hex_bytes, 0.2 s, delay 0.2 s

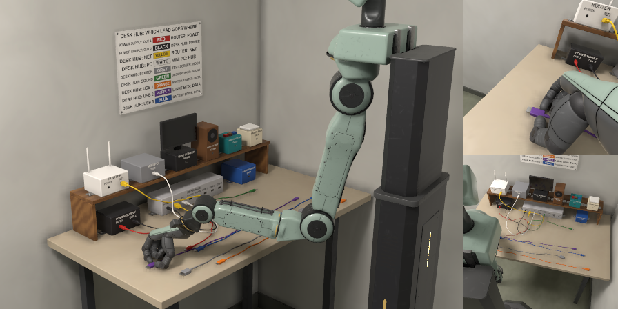R -248 984 1823, -28 92 -26, -71 -1 71, 5, tips 23 39 127, 24 73 130, 8 52 89, -13 48 79. Base. Camera 1760, 0 32 95, 100 0 0

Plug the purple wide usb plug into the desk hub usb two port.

800800800800800800FFF80F83E7D080F7C67D08008008008008007E5800800800
